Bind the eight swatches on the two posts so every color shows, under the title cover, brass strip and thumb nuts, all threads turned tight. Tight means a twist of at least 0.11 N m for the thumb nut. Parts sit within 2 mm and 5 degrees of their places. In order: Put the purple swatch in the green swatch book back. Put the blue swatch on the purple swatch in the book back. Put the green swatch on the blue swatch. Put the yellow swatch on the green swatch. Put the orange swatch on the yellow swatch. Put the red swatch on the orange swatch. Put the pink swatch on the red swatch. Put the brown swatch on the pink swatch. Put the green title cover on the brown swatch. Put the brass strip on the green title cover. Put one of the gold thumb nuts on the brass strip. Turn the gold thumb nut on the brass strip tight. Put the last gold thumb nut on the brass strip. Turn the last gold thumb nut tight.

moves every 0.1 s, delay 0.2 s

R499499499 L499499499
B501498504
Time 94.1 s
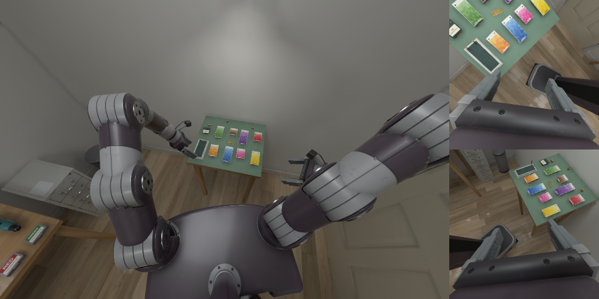C555 R570650325444573539548490587094e581543289 L458666362543590508538490408094e440559315

B504493516
B509486532
B513479547
B516473559
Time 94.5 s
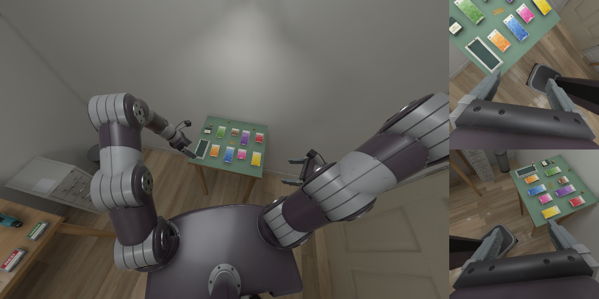C555 R570650325444573539548490587094e581543289 L458666363543590508538490408094e441559316

B519470567
B521468572
B520469570
R498499499 B519471567
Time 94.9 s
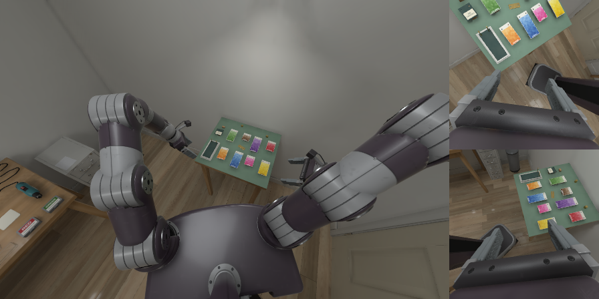C555 R569650325444573539548491587094e580543287 L458666363542590508538490408094e440559316

B516475559
B513479549
B509485534
B505492518
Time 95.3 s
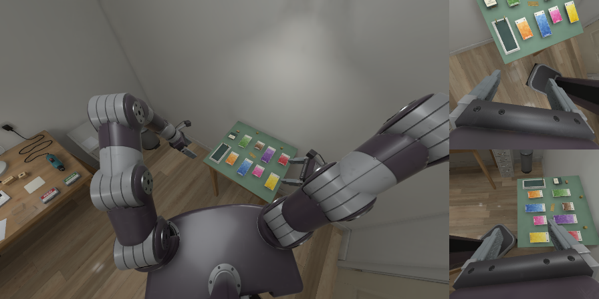C556 R569650324444573538548491587094e580543287 L458666362543590508538490408094e439559314

hold
hold
hold
hold
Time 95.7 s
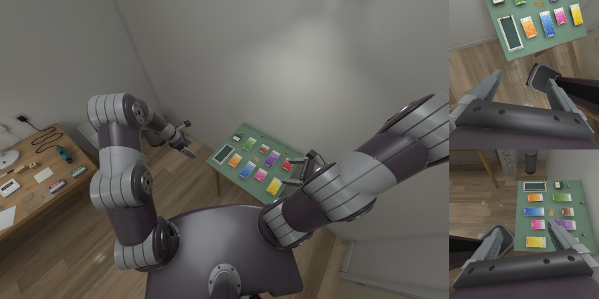C556 R569650324444573539548491587094e580543289 L458666362543590508538490408094e439559314

hold
L500500500
R500503499e500504500 L499503499e500504500
R499509498e500510500 L499509498e500510500
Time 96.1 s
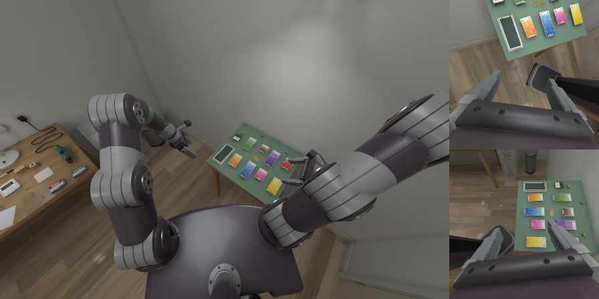C555 R570650325444573539548491587094e581543290 L458666363543590508538490408094e440559315

R498515498e499516500 L499515498e500516500
R499521499e501521501 L499521499e500521501
R499526499e504525502 L499526499e500525502
R500525499e503524502 L500525499e500524502
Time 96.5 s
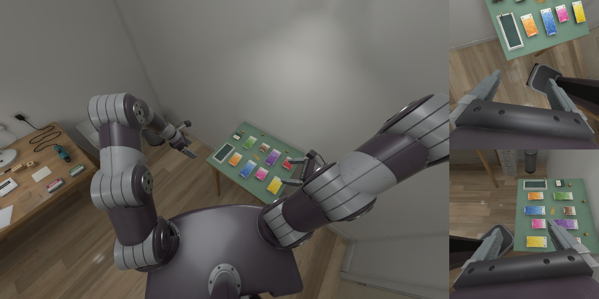C555 R570650325444573539548491587094e581543290 L458666363543590508538490408094e440559315

R500522499e501522500 L500522499e500522500
R500520498e499521499 L500520498e500521499
R499521498e500522500 L499521498e500522500
R499521499e500522500 L499522499e500523500
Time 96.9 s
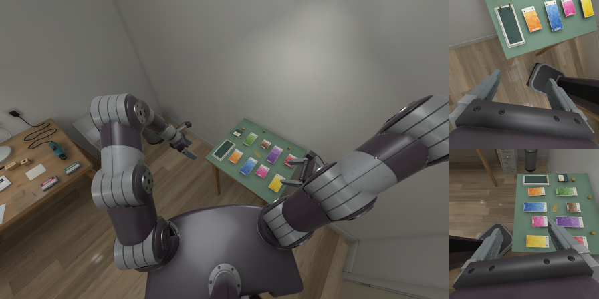C556 R570652325444573539548491587094e582543290 L458667362542590508538490408094e440559316

R499520499e499521500 L499520500e500522500
R499521499e499522500 L500521499e500521500
R500520499e500521500 L500521498e500521500
R500520499e499521500 L499520499e500521499
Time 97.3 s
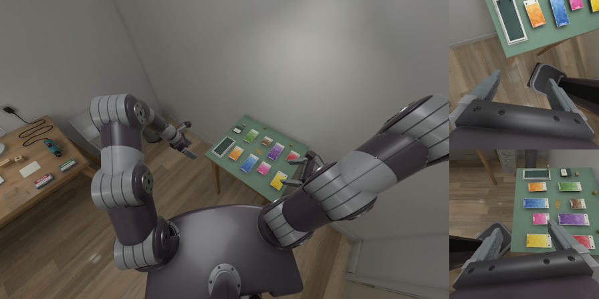C555 R569652325444573539548491587094e582543290 L458667363543590508538490408094e440559316

R499520499e499521500 L499519499e500521499
R499519499e498520499 L500519498e500521499
R499515499e495518497 L500515499e501518497
R500508498e495511497 L499508499e500512498
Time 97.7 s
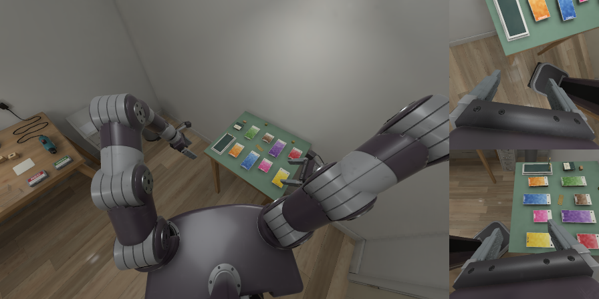C555 R570651325444573539548491587094e582543290 L458667362543590508538490408094e440559315

R499502498 L499502499
hold
hold
hold
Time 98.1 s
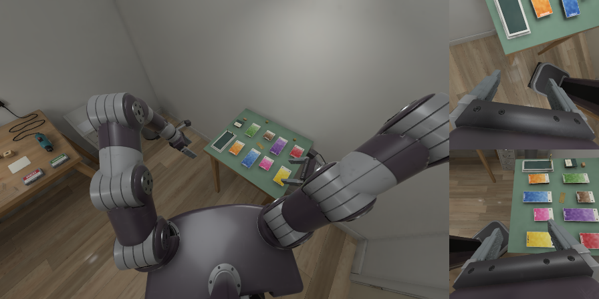C555 R570649325444573539548491587094e580543289 L458665362543590508538490408094e440559315

hold
R500500499500499499500
R500502497501494497500
R502506495504484492500
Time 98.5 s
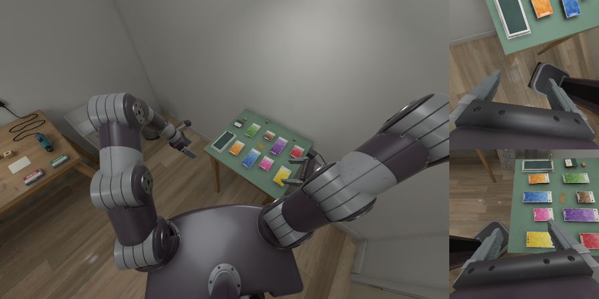C555 R570650325444573539548491587094e581543289 L458666362543590508538490408094e440559315

R506512494507471486500
R512518493510458481500
R518522494512445478500
R527523499515434475500
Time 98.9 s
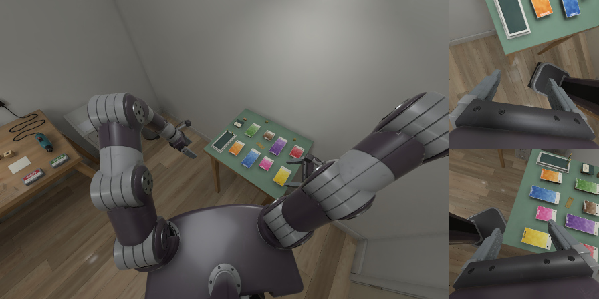C555 R572654323445579527516479596094e581544292 L458665363543590508538490408094e440559315

R536523508517424474500
R543522520517416474500
R547518536516410474500
R546512553514404474500
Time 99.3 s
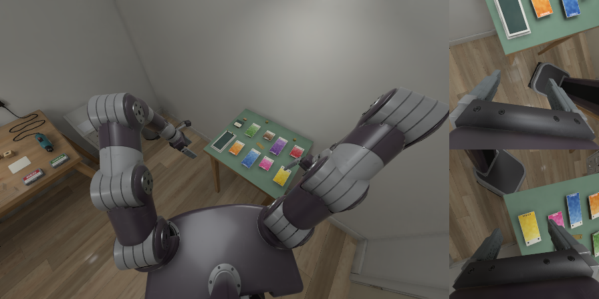C555 R584664325466594499421472554094e580548301 L458666362542590508538490408094e440559315

R538504568511404475500
R527498578507406475500
R513493583505411475500e478516523 Le500501502
R500490584503418475500
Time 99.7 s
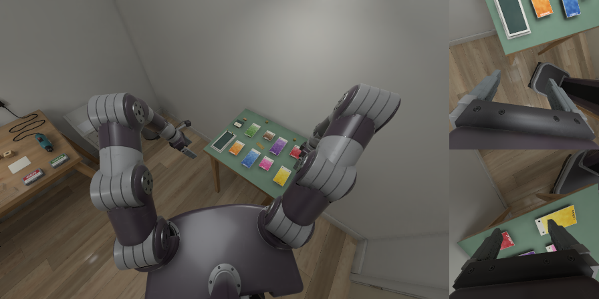C556 R602669349508600499433505426094e575554314 L458666362542590508538490408094e440559314

R489487577502428476500
R482486567501438478500
R481488551500452482500
R484491535501467487500
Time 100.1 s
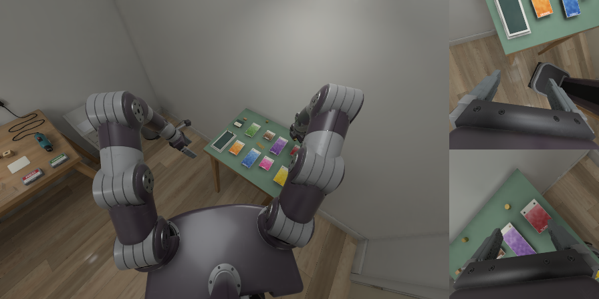C556 R602665379529593522533512406094e567559323 L458665362542590508538490408094e440558314

R489494520501481493500
R495496508501492497500
hold
hold
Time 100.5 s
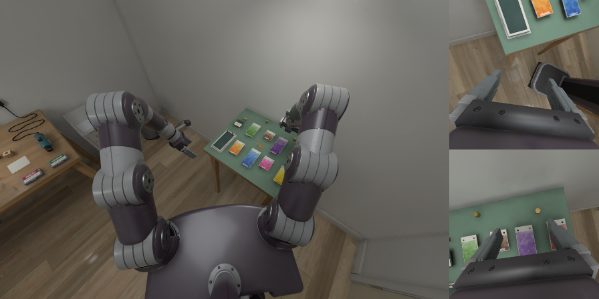C556 R596661396531587538578500438094e563561327 L458665362543590508538490408094e440558314

hold
hold
R499498499
R499498498
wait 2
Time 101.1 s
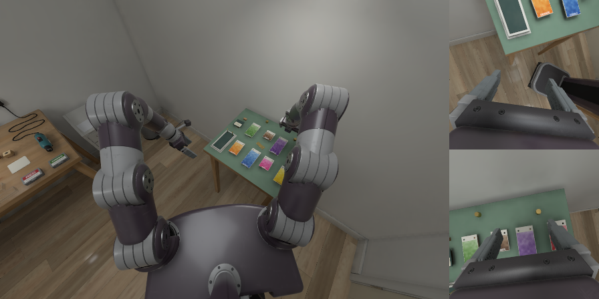C556 R596661396531587539578500438094e562561327 L458665362543590508538490408094e440558314

hold
R499505500500500500481
R499513501
R498523502
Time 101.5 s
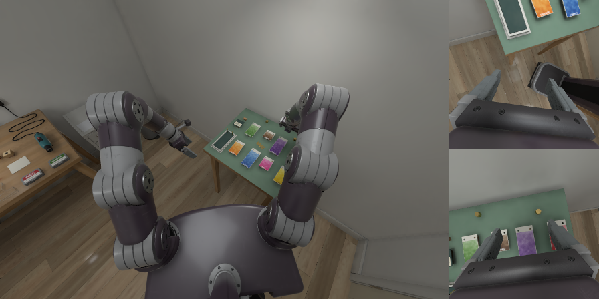C556 R596661396531587539578500438093e562561327 L458665362543590508538490408094e440558314

R498529502
R498528502
R498521502501501500500
R498514500
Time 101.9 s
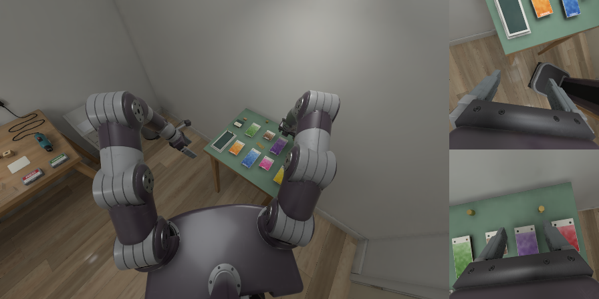C556 R595672397531587538578500438075e563568330 L458665362543590508538490408094e440558314

R499508500
hold
hold
R499499499
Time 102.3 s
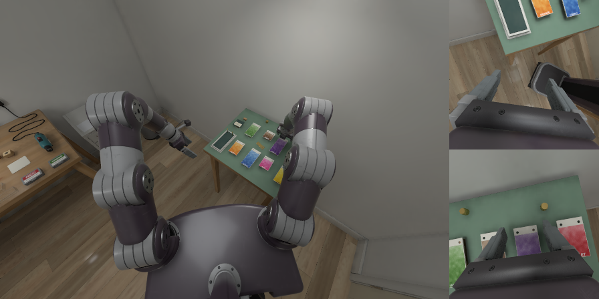C556 R595678398531587539578500437075e563574332 L458665362543590508538490408094e440558314

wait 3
R501506500
R502514501500499500500
R502516501
R501513501
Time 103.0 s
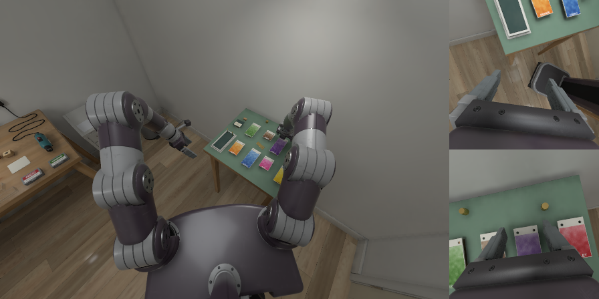C556 R595679398531587539578500437075e563576332 L458665362543590508538490408094e440558314

R500506500
hold
hold
hold
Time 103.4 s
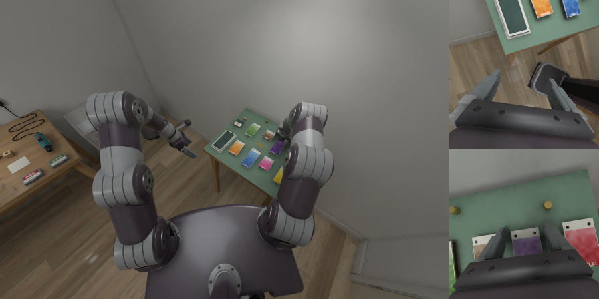C556 R595685399531587539578500438075e564581334 L458665362543590508538490408094e440558314

R500499499500500500460
R500499499500500500460
R499499499500500500460
R499499499500500500490
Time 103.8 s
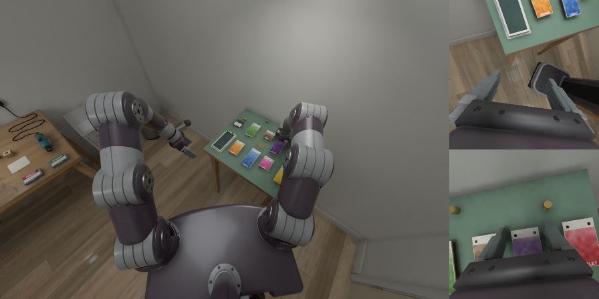C556 R595685399531587539578500438070e564581334 L458665362543590508538490408094e440558314

R499497499500500500490
R499488498500500500490
R496478499
R482472500
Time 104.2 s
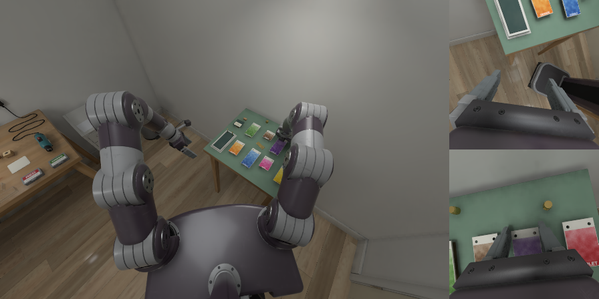C556 R595685399531587539578500438057e564581334 L458665362543590508538490408094e440558314

R465472501
R451478502
R445487502500500500500
R443492502
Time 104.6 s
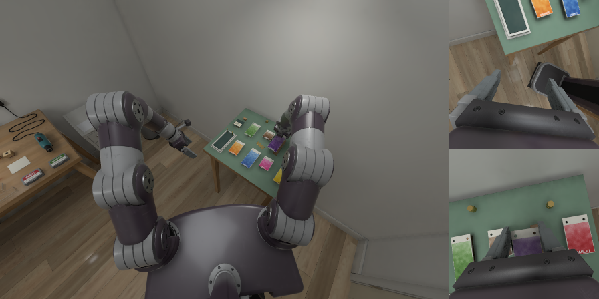C556 R590676399531587539578500438057e559572332 L458665362542590508538490408094e440558314

R443493502
R443497502
R442498502
R442499502
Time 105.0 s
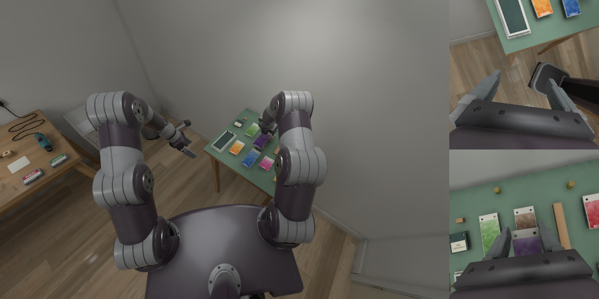C556 R565670401531586539578500438057e545568331 L458665362543590508538490408094e440558314

R444500503
R444500503
R444500502
R445499503
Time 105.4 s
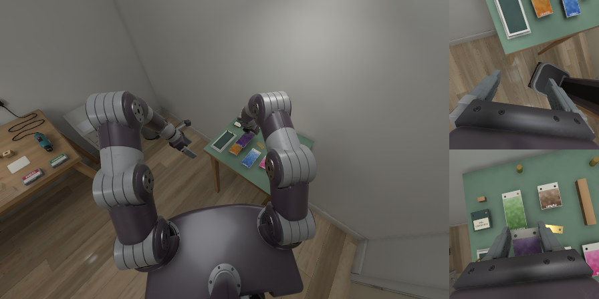C556 R541670402531587539578500437057e531570332 L458665362543590508538490408094e440558314

R448499503
R457499502
R466500501
R478503501
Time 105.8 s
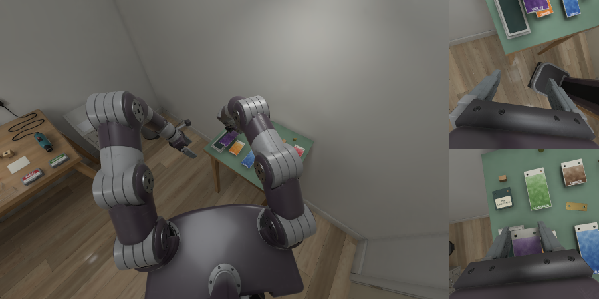C556 R520670404531587539578500437057e518575332 L458665362543590508538490408094e440558314

R489506500
R496504499
hold
R501499499
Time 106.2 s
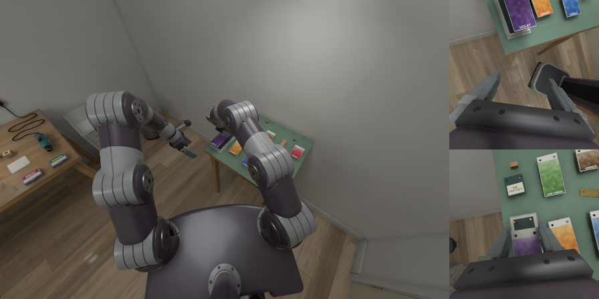C556 R507671404531587539578500438057e512579332 L458665362543590508538490408094e441558314

hold
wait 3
R501499500
hold
hold
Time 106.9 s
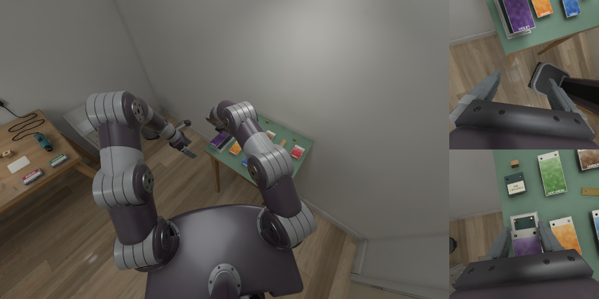C556 R506672404531587539578500438057e512579332 L458665362543590508538490408094e440558314

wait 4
R504500503
R508502507
R511503511500499499500
R511503513
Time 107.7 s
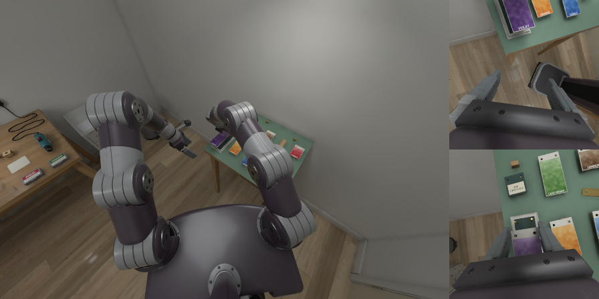C556 R507672405531587539578500438057e513580332 L458665362543590508538490408094e440558314

R509504510
R505504506
hold
hold
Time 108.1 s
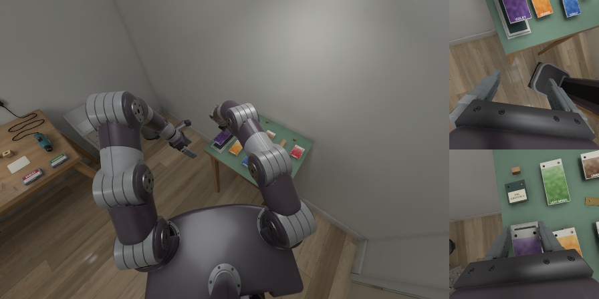C556 R511674410531587539579499438057e515584335 L458665362543590508538490408094e440558314

hold
R501499499
hold
hold
hold
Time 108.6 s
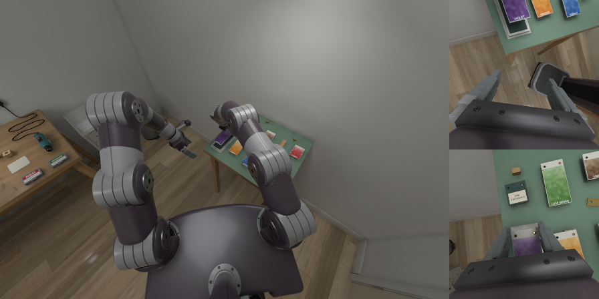C556 R512675411531587539579499438057e515584336 L458665362543590508538490408094e440558314

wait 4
R500500499
R500501499
R500502499
R500503499
R500504499
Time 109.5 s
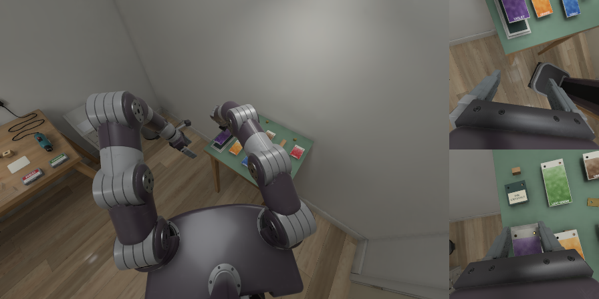C556 R511675411531587539579499438057e515585336 L458665362543590508538490408094e440558314

R500504498
R501504498
R501504499
R501504499
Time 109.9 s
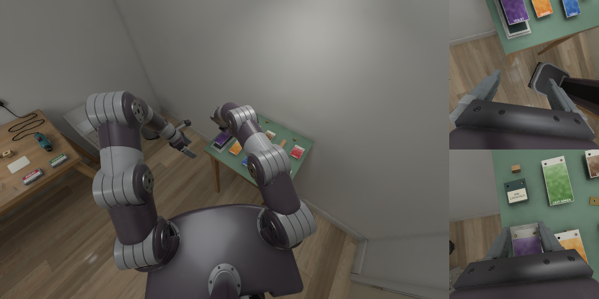C556 R511677411531587539579499438057e515586336 L458665362543590508538490408094e440558314

R500504499
R500504499
R500504499
R501504499
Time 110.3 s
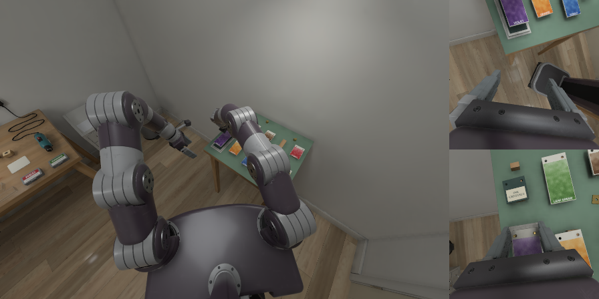C556 R511679411531587539579499438057e514588336 L458665362543590508538490408094e440558314

R501504499
R501504499
R500504499
R500504499
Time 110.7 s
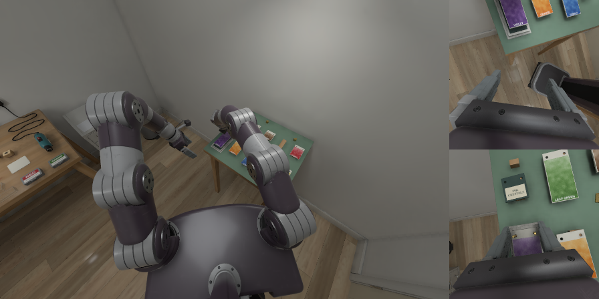C556 R511681411531587539579499438057e514589337 L458665362543590508538490408094e440558314

R501504499
R501503499
hold
hold
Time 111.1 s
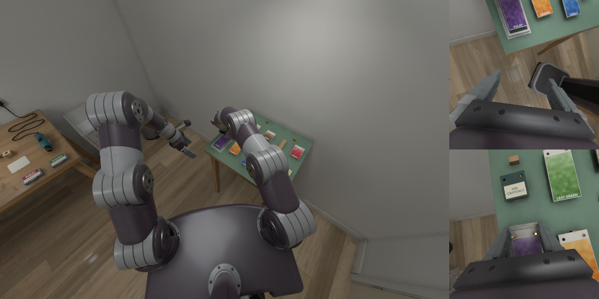C556 R511684411531587539579499438057e514591337 L458665362543590508538490408094e440558314

hold
R500499499501500500518
hold
hold
hold
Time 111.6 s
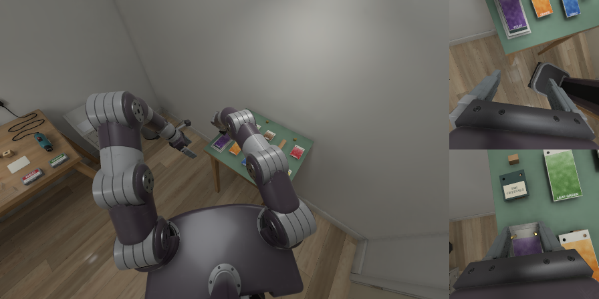C556 R511684411531586539579499438057e514591337 L458665362543590508538490408094e440558314

R501494499
R501486499
R502474497
R505463494499500501500
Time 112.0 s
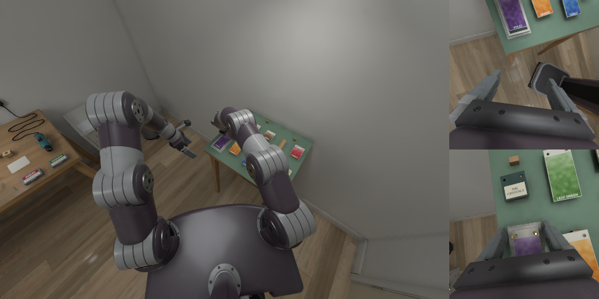C556 R511683411531586540579500438075e514591337 L458665362543590508538490408094e440558314

R515465485
R528482473
R536497466499501500500
R538504463498501501500
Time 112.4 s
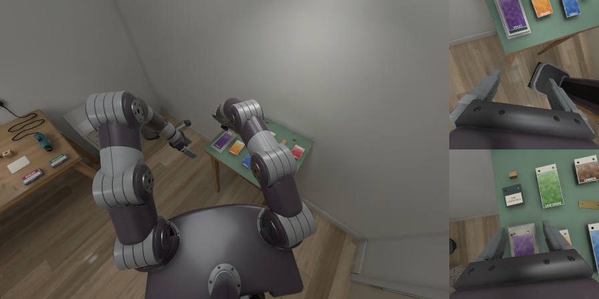C556 R515670407530587540579500439075e517579333 L458665362543590508538490408094e440558314

R539507463
R538509463
R537510464499500500500
R534509467498500501500
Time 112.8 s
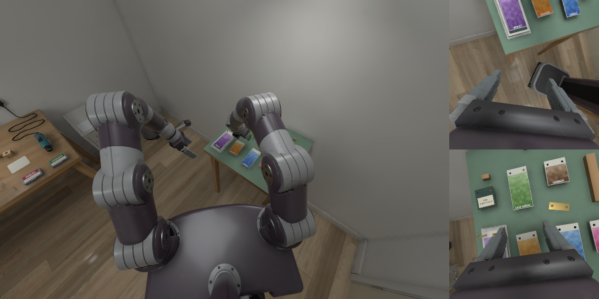C556 R531672392530587538579501438075e525568328 L458665362543590508538490408094e440558314

R529508471
R524508476
R518508482
R512506488
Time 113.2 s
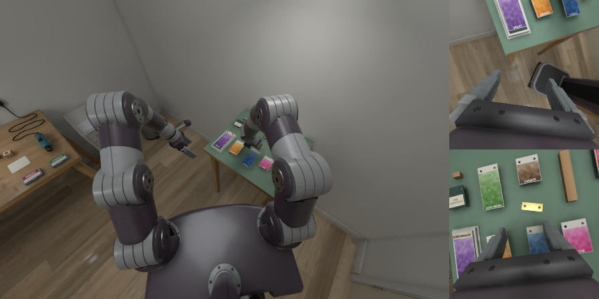C556 R544676379529588537579501438075e533565323 L458665362543590508538490408094e440558315

R506504493
hold
hold
hold
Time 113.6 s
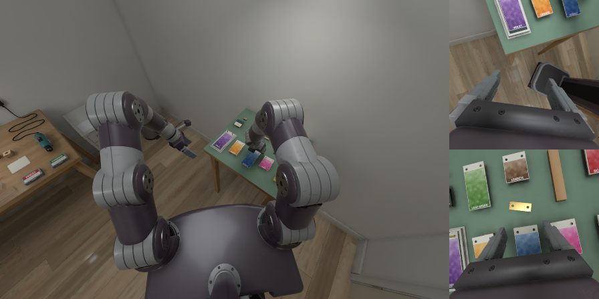C556 R549679375529588537579500438075e536567320 L458665362543590508538490408094e440558315

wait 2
R502506500
R503513501
R502515502
R501511502
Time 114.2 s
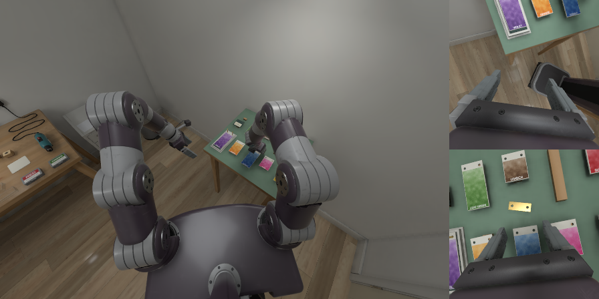C556 R549680376529588537579500438075e536568321 L458665362543590508538490408094e440558315

R501506500
hold
hold
hold
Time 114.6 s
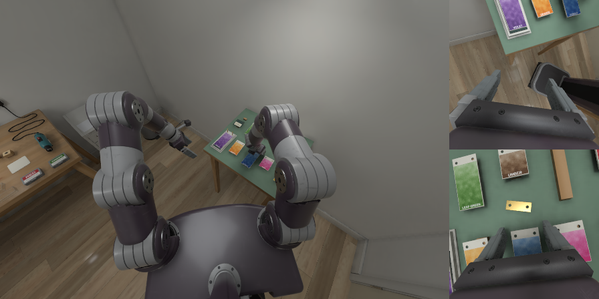C556 R550685376529588537579500438075e537572322 L458665362543590508538490408094e440558314

R500499499
R500499499500500500460
R500499499500500500460
R500499499500500500460
R500499499500500500490
R500495499501500500490
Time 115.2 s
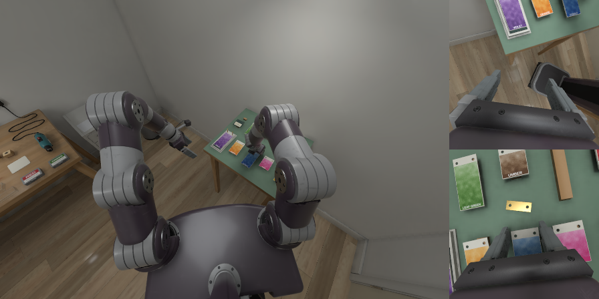C556 R550685376529588537579500438061e537572322 L458665362543590508538490408094e440558315

R500487499501500500490
R496477503
R488469510
R478471519
